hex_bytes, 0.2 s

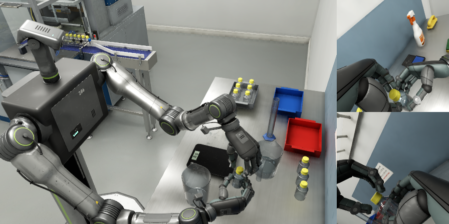R 192 885 680, 39 0 92, 92 0 -39, 37, tips 19 26 148, 25 81 149, 5 80 149, -15 79 145, -32 78 130. L 192 831 688, -1 100 0, -63 -1 77, 33, tips 17 -30 148, 25 -81 149, 5 -81 149, -15 -82 145, -33 -84 130. Camera 1073, -5 62 78, 100 8 0

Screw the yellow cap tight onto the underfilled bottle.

800800800800800800CFE8008008008008008008008008008008008008008008008037F87FE805802334B4F800800800800800800800800800800800800800800800
